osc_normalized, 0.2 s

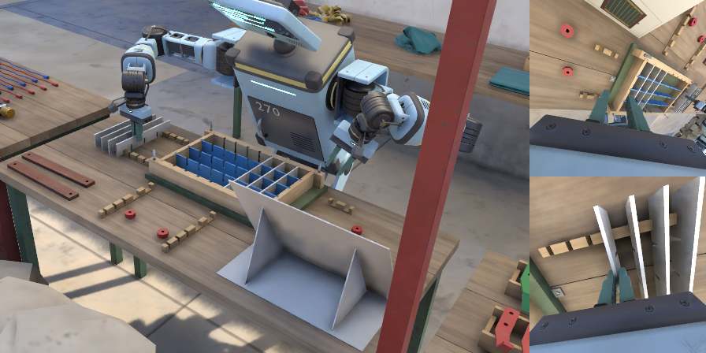R 354 -430 26, 0 0 -100, -1 -100 0, 7. L 369 347 208, 0 -43 -90, 19 -88 43, 30. Base. Camera 1591 933 960, -72 -48 -51, -58 81 5

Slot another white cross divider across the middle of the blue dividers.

[0.000, 0.000, 0.000, 0.000, 0.000, 0.005, 1.00, 0.000, 0.000, 0.000, 0.000, 0.000, 0.000, 0.45, 0.000, 0.000, 0.000]
